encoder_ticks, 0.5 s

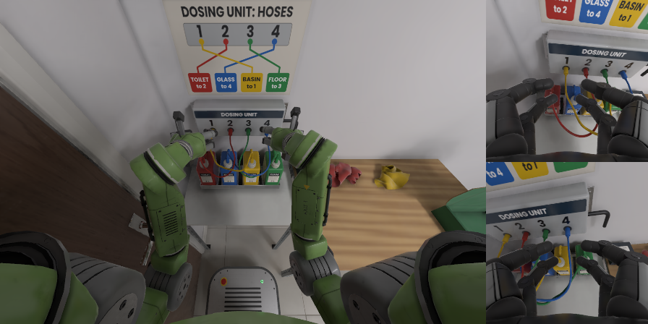R joints -14 -27 72 106 134 117 -116, 529 -118 463, 83 8 -55, 1 -99 -13, 37, tips 18 -26 130, 18 27 131, -18 23 146, -18 -23 147. L joints -13 -33 72 116 133 116 -119, 500 142 482, 87 -4 -49, -1 -100 7, 37, tips 18 26 131, 18 -26 131, -18 -23 147, -18 23 146. Torso joints 748. Base. Head 0 52. Camera 107 0 848, 62 0 -79, 0 -100 0
1889,1743,2865,3259,3570,3379,727,37,18,-26,130,18,27,131,-18,23,146,-18,-23,147,1903,1668,2870,3363,3559,3363,690,37,18,26,131,18,-26,131,-18,-23,147,-18,23,146,748,0,0,2048,2047,2639

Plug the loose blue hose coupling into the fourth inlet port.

1872,1689,2889,3326,3539,3401,714,37,18,-27,130,18,27,131,-18,23,147,-18,-23,146,1902,1669,2870,3363,3558,3363,691,37,18,26,131,18,-26,131,-18,-23,147,-18,23,146,748,0,0,2048,2048,2639
